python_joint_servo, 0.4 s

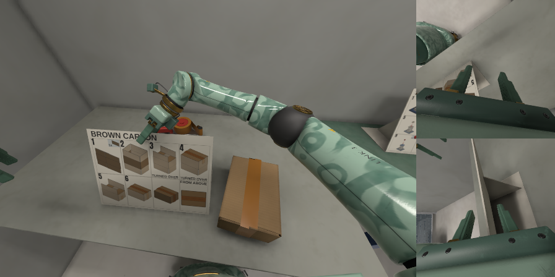R joints 88 -2 -78 60 -87 79 -39, 482 180 252, -29 69 -66, 85 -12 -50, 48. L joints 129 91 -110 107 -131 125 98, 375 501 264, 0 0 -100, 82 57 0, 55. Torso joints 315. Base. Head -3 46. Camera 155 -4 572, 70 -4 -72, -5 -100 0
right.servo_j([1.543, -0.040, -1.362, 1.049, -1.517, 1.382, -0.679])
right.gripper.move(0.048)
left.servo_j([2.257, 1.586, -1.924, 1.868, -2.285, 2.184, 1.704])
left.gripper.move(0.055)
torso.move(0.315)
base.move(0.000, 0.000, 0.000)
head.move(-0.054, 0.800)

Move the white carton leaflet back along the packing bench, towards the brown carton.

right.servo_j([1.633, 0.061, -1.331, 1.091, -1.479, 1.494, -0.714])
right.gripper.move(0.051)
